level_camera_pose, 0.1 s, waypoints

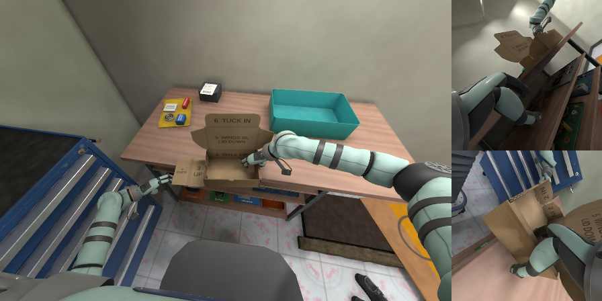R 113 550 341, 11 96 25, -99 10 5, 49, tips 13 8 104, 17 68 105, 4 71 105. L -257 616 286, 52 76 38, -61 65 -45, 43, tips 12 -12 104, 18 -67 105, 3 -68 105. Base. Head 6 46. Camera 1369, -1 79 61, 100 1 0
R528638335511596525401510505049t500500500i500500500m500500500 L436654322552576538439565455043t500500500i500500500m500500500 B500500500 E500500

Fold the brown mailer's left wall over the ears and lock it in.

R529640335513596525401512505053t500501500i504509501m500499500 L439651322552577537437564456043 E496500
